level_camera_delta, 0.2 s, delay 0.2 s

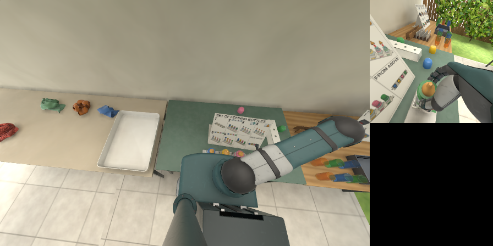R 514 905 208, -4 89 45, 95 17 -25, 51, tips 15 15 124, 24 80 125, 7 81 125. Base. Camera 1037, 0 88 47, 100 0 0

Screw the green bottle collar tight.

R501500501484478502508t499496500i500504500m500503500 B500500500
